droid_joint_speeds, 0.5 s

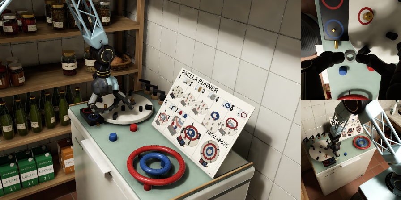R joints -25 44 -9 114 15 20 5, 637 176 938, 5 0 -100, 100 -2 5, 23, tips 0 -26 158, 30 111 167, 0 20 160, -30 110 168. Torso joints 651. Base. Camera 120 -906 1623, 51 73 -46, 83 -55 5

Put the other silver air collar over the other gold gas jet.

[-0.20, 0.12, -0.05, -0.28, 0.01, 0.16, 0.20, 0.95, 0.000, 0.000, 0.000, 0.000, 0.000, 0.000, 0.000, 0.000, 0.000, 0.000, 0.000, 0.000, 0.000, 0.000, 0.000, 0.000]
